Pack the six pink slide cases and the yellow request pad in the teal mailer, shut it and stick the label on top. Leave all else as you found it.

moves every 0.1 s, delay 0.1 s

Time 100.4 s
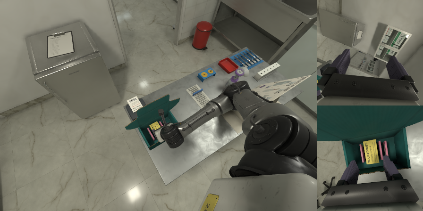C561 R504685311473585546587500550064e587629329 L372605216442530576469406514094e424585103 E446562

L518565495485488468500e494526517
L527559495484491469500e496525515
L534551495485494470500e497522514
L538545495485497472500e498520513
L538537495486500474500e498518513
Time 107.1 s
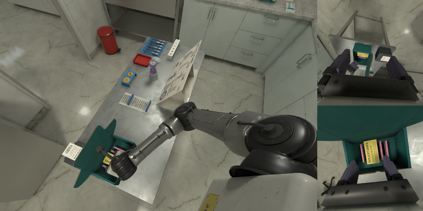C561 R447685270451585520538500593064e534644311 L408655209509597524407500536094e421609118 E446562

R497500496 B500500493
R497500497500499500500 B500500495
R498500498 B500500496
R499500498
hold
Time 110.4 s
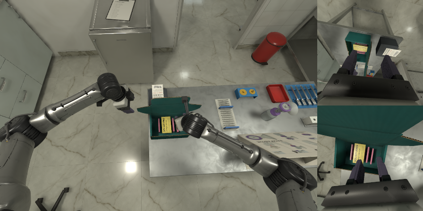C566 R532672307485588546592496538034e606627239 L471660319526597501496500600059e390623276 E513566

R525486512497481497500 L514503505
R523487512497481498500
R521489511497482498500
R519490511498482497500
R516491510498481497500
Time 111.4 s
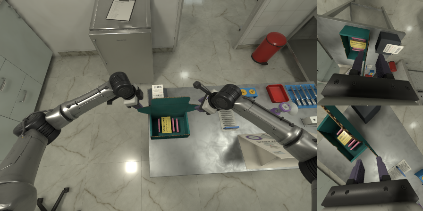C566 R553661318471594520546495589034e618605247 L478662321526597501495500600034e397625279 E513566

R503500507498481497500
R501501508497482497500
R499502508497482497500
R499503507498482497500
R499503505498486497500
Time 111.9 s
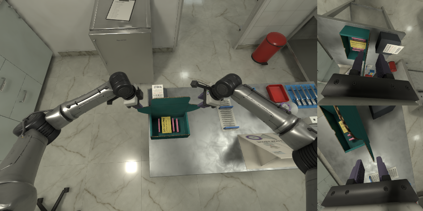C566 R554661323472596505512498599034e613603253 L478662321526597501495500600034e397625279 E513566

R499502504499490498500
R500501502499495499500
hold
R500500500500500500500
hold
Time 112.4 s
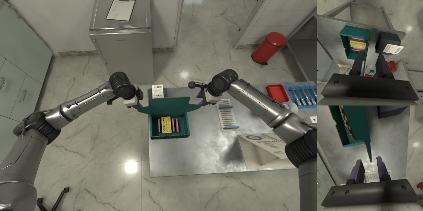C566 R554662324474597499496500600034e609602257 L478662321526597501495500600034e397625279 E513566

hold
R498509500500499500496 L503509498500500500496
R496519500500498500500 L506518496500499500500
R494524499e492509502 L507524495
R494524499e492508503 L506524498500499500500
R494520500 L506521500
R496516500 L504516500
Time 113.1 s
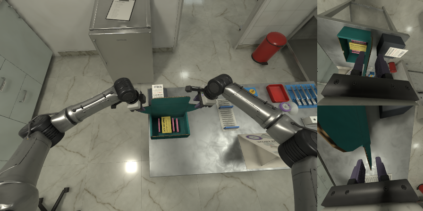C566 R552671324474597498494500600030e606606258 L481671320526597501494500600030e399629277 E513566

R498509500 L502509500
hold
hold
R500500500500500500470 L500500500500500500470
R500500500 L500500500
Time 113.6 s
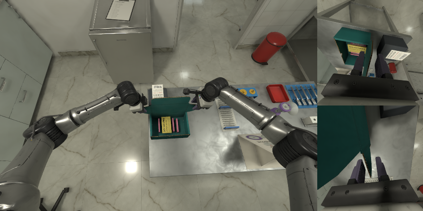C566 R551676324474597498494500600030e604608258 L482676320526597501494500600030e401630276 E513566

hold
hold
hold
hold
hold
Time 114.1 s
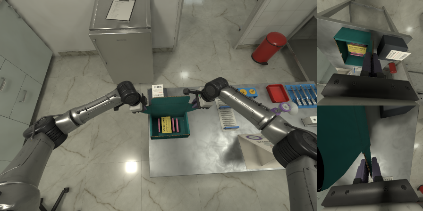C566 R551676324474597498494500600008e604608258 L482676320526597501494500600003e401630276 E513566

hold
hold
hold
R500500499500503500500 L500500499500497500500
R500500498500506500500 L501500498500494500500
R500500496500510500500 L501500496500489500500
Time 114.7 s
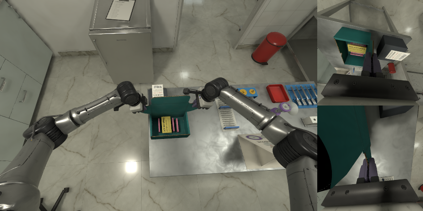C566 R551676324474597499497500600002e604608258 L482676320526597502491500600002e401630276 E513566

R499500495500514500500 L501500495500486500500
R499500494500517500500 L502500494500483500500
R499500493500518500500 L502500494500482500500
R498500493500518500500 L503500494500482500500
R498500494500518500500 L503500494500482500500
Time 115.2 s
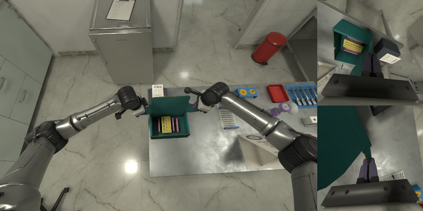C566 R551675321475597507525500597002e608609254 L483675317524597510463500593002e400634272 E513566

R497500494500518500500 L504500494500482500500
R497500494499518500500 L504500494500482500500
R497500495499518500500 L505500495500482500500
R496500495500518500500e502501497 L505500495500482500500
R496500495500518500500 L505500496500482500500
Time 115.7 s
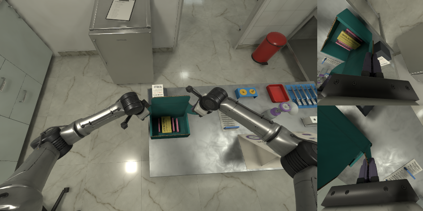C566 R549675318478596515556500583002e610611251 L484675314519597517434500575002e403638268 E513566

R496500495500518500500 L505500496500482500500
R495501495500518500500 L506500496500482500500
R495501496500518500500 L506500496500482500500
R494500496500518500500 L506501496500482500500
R494500496500518500500 L506501497500482500500
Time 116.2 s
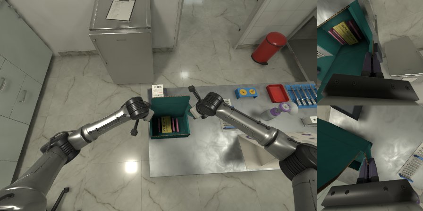C566 R547676316485596522581500559002e610614249 L487676312512597523413500549002e409643265 E513566

R494500496500517500500 L506500497500482500500
R494500497501517500500 L506500497501483500500
R494501497501518500500 L507501498501483500500
R494501497501518500500 L507501498501482500500
R494501497502517501500 L507501497502482499500
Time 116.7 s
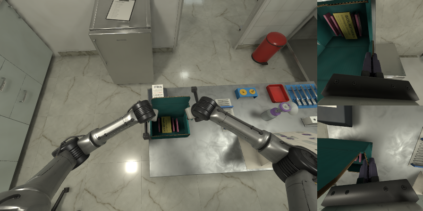C566 R544676314493596527596499528002e608618248 L490676310504596527401499517002e417648261 E513566

R494502496504516501500e496508497 L507502496504484499500
R495504493508513501500 L506504494509487500500
R497506490513510502500 L505506491513490500500
R499509487516506502500 L503509488516495500500
R500510487517502502500 L502510487518498501500e490504485
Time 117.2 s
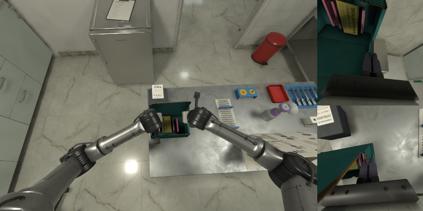C566 R541678310498590543600500503002e607624243 L493678307497591542400500491002e423652255 E513566

R500511488518500501500 L501510488518499501500
R500511489517500501500 L501511489518500501500
R500512490517500501500 L500512489517501501500
R500513491518500501500 L500513490518500501500
R501514491518500501500e498515475 L501514492518500501500
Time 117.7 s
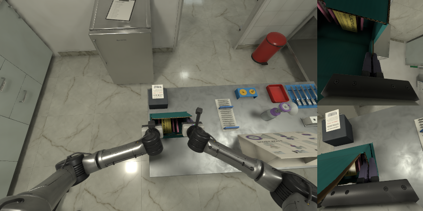C566 R541683304497571570600502503002e609632229 L494683301495571570400502491002e418655246 E513566

R501513492517500501500 L501514492517500501500
R501513494516500501500 L501513493516500501500
R500512495514500501500 L500512494514500501500
R500509496510500500500 L500509496510500501500
R500505498506500500500 L501505498506500501500e501500500
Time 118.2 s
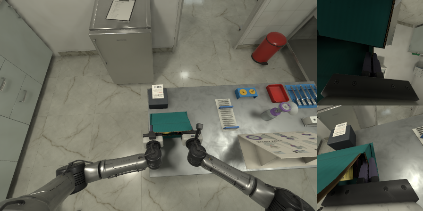C566 R542690301495546588600503504002e606641216 L494690298494547588400503492002e418657239 E513566

R500503499503500500500 L501503499503500500500
R500503500502500500532 L500503500502500500532
L500502500502500500500
R499501500500500500500
hold
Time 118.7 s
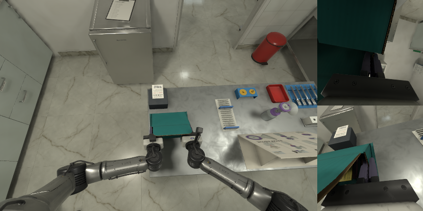C566 R542692300495541591600503504002e605643212 L494692297494541591400503492010e418657239 E513566

hold
R500500500
hold
L500500500
hold
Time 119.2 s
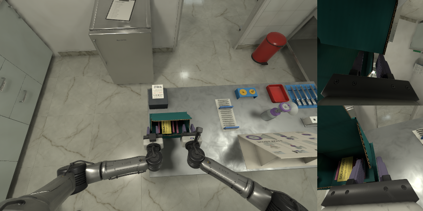C566 R542692300495542591600503504034e605643213 L494692297494541591400503492034e418657239 E513566

hold
R501495487 L501495487
R502489474 L501490474
R502486466498500500500e515493484 L499488467498502501500
R500482469495500500500e516491489 L493488473497505503500
R496476479490500499500e514489499 L485490487495510505500
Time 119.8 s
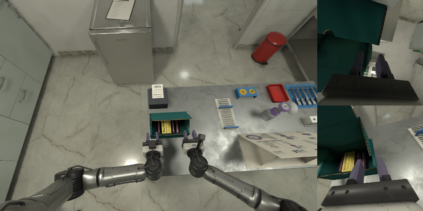C566 R542687289495544590600503504034e609641207 L494687287495543590400502494034e416658235 E513566

R492473485484500499516e510488511 L478494496493513507476
R490470490482499499500 L474496502492515508500
R490469492481499498500 L474496503492515508500e460478518
R489468495481499498500 L478497504491515507500
R486466500481499499500 L482497508491515507500
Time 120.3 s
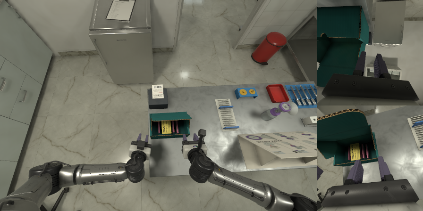C566 R538671282496568573600502504045e614635213 L482684285511555583403489520020e398650239 E513566

R485464506481499498500 L488499513492515508500
R483462510481499498500e481491549 L492500517492515508500
R482462513480499498500e477489551 L496501520491515508500
R482464516480500499500e473488549 L497501521491515508500
R482472521481500499500 L498501521491515507500
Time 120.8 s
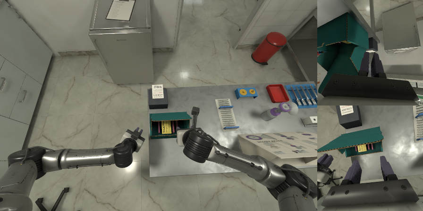C566 R529652286497589545600501505050e606631234 L477684293523570567415481549010e386639251 E513566

R481480525481499498500e473481545 L498501521491515507500
R481490531481499498500e478469547 L498501521491515508500
R483498535482499499500e479467542 L498501521491515508500
R487502531486500499500e482473531 L499501521491515507500
R490503522490500500500e486479521 L499501520491515508500
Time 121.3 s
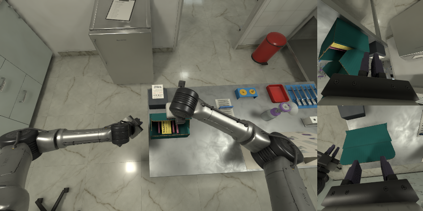C566 R520645301499599512600500506050e593619258 L476685305528583547435480573010e385628266 E513566

R495502511495500500500e493488511 L503501521491515508500
L508502522491515507500
L513503521491515507500
L517502522492515508500
L520501524492515508500
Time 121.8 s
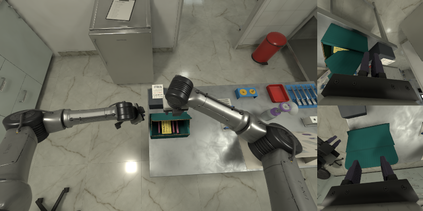C566 R518646306500600505600500506050e589613264 L479686316526593525461486591010e391619280 E513566

L523502523491515508500
R500500500 L532504521491514507500
L541506517493513507500
L548508511495510505500
L549509506496507503500e557503510
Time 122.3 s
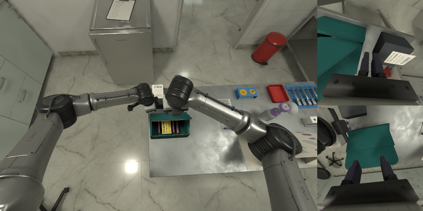C566 R518646306500600505600500506050e589613264 L497688327517598505487497599010e415617293 E513566

L540508502498504502500e547502506
L528505502499502502500
L514503500
L505501500
hold
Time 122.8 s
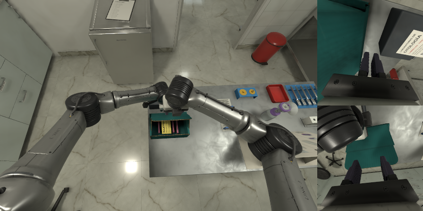C566 R518646306500600505600500506050e589613264 L513691328514599501493500600010e436619296 E513566

hold
hold
R500506493 L500506500500502500500
R500512486501501500500 L500510501500503500500
R500515483 L500508500
R500513484501501500500 L500503500
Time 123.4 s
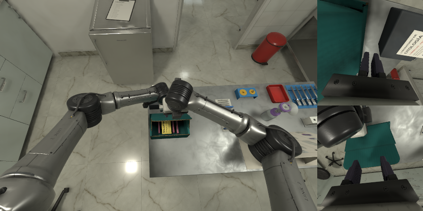C566 R518649303500600506600500506050e590615263 L513694329514599500495500600010e437620295 E513566

R500512484503501500500 L499505500
R500512482506501500500 L500511499
R501513482508500501500 L501515497
R501513484509500501500 L500514497
R501515484509500500500 L500511497
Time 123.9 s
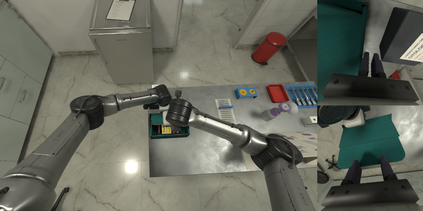C566 R518655294500599512600500504050e594620257 L513698328514599500496500600010e439622294 E513566

R501516483509500500500 L500508497
R501516484509500500500 L500506498
R501514487509500501500 L500505499
R500511491509500501500
R500509494510500500500 L500504499
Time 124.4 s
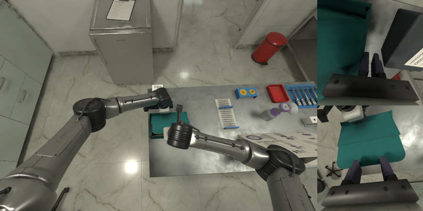C566 R519663285498595531600500504050e598626249 L513702327514599500495500600010e440624292 E513566

R500507496511500500500 L500504499
R500507496511500500500 L500504498
R500507497510500501500e504504492
R500507497510500501500e504504493 L500502498
R501508498511500500500e503505491
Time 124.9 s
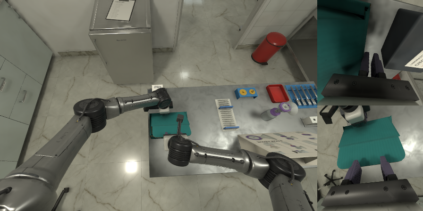C566 R519666282498587549600500504050e600630243 L513703327514599500496500600010e440624292 E513566

R501509498511500500500e502507490
R500510499511500500500e501507490
R500511500511500500500
R501513501511500500500
R501514502511500500500
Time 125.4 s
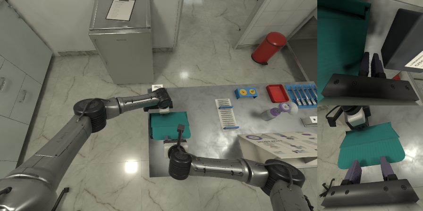C566 R519670280497576565600500505050e601633238 L513703327514599501496500600009e440624292 E513566

R501515503510501500500
R500516505510501501500
R500517507509501500500
R500516507508500500500e496505497
R500517509508500500500e496504499
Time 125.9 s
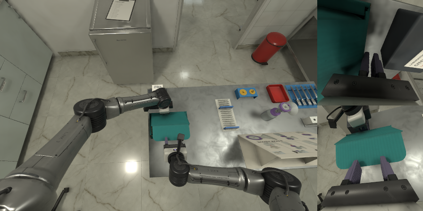C566 R519678280496563577600500505050e600637232 L513703328514599501496500600009e440624292 E513566

R500519512507501500500e494504499
R500519515505501500500
R500517516504500500500
R500514516
R500512515500501500500
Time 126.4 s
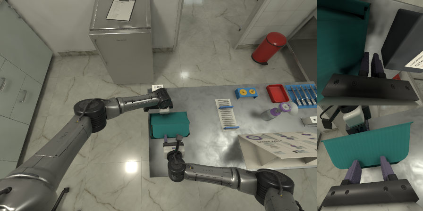C566 R518687286496554584600500505050e597640231 L513703327514599501496500600010e441624292 E513566

R500509512497501500500
R500505507495500500500
R500504504494500499500
R500503502493500499500 L500502498
R500502502494500499500
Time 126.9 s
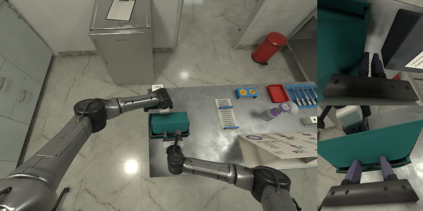C566 R518691291496559581600500505050e595639234 L513703327514599501495500600010e441624292 E513566

R500501501495500500500
R500501501
hold
hold
hold
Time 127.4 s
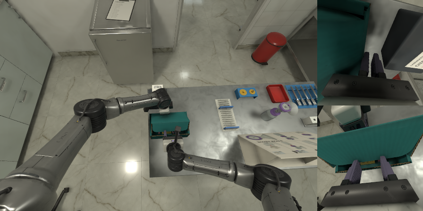C566 R518692292496564577600500505050e596639235 L513704327514599501495500600010e441624292 E513566

R502500501e502497504 L501506499500499500500
R503500501500499499500 L501510500500498500500
R503499500 L501512499
R501499498499499500500 L500513498
R500497496 L500514498
R500495494 L500514499
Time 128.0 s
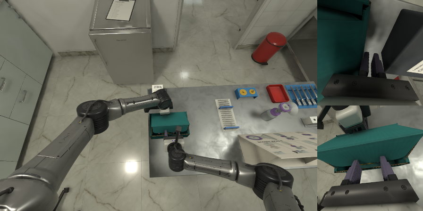C566 R519691291496564576600500506050e597637236 L513707327514599500494501600010e443625291 E513566

R501492491 L500513499
R501491491 L499512498
R500491493496500500500
R499492498491500500500 L499507498
R500490501489500499500
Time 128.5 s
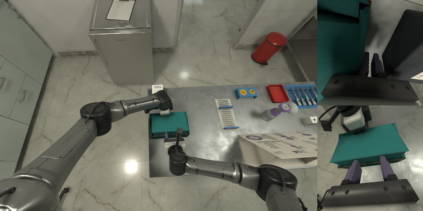C566 R520688288495566575600500506050e599637235 L513710327513599499494502600010e445627290 E513566

R500490502488500499500
R499491504488500499500e500487517
R499493509489500499500
R499499517493500499500
R499507522497500500500
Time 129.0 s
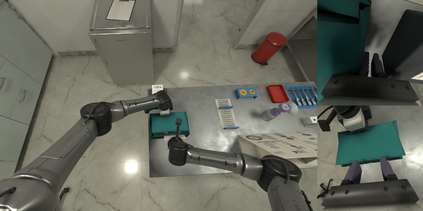C566 R519683290496580559600500506050e599631242 L513710327513599499494502600010e445627289 E513566

R498515515
R500520506
R500522504 L500506496
R500521506e494505499
R500516500
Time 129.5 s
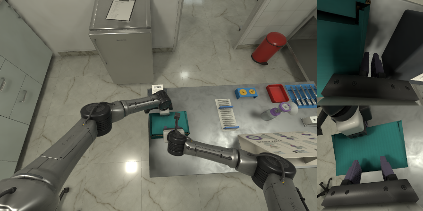C566 R519690297496582557600500506050e595632244 L513711328513599500494501600010e445627289 E513566

R500509499
R500505499
hold
hold
hold
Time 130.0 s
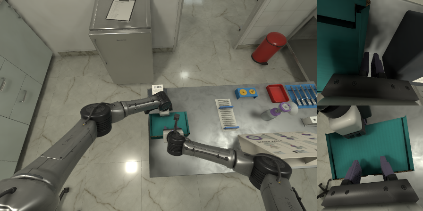C566 R519695297496582557600500506050e594634243 L513711327514599501494500600010e445627289 E513566

R500488499 L500486500
R499476500499498499500 L500470502
R497472504499493498500 L498459505501500500500e481480516
R495475507498488496460 L495458506502501500500
R493478506497484495460e503477521 L485467507507505498500
R492479506496483494460 L475478509512509497500
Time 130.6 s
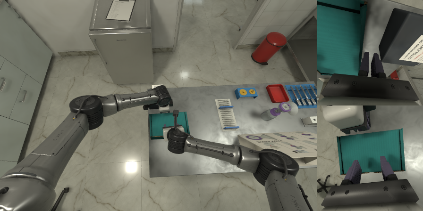C566 R518684298494583555599497516050e596628247 L512696329514599502494498600010e437620295 E513566

R491479507496483494500 L469486510514510496500
R491480506496483495500 L469488510515510496520
R493481506497483495500 L469489509515510496500
R493481506497483494500 L469489509515511495500
R493482507496483494460 L469489509516511495500
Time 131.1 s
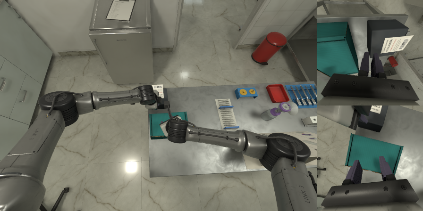C566 R514673302486587546588489547041e597616258 L497687334523594524511473596010e415615294 E513566

R492484507496483495500 L469489509516510496500
R493485506497483495500e495475516 L470489509515510496500
R493485506497483494500 L470488510515511496500
R493485507496483494500 L469487510516511496500
R493487506496483494500 L469488508515510496500
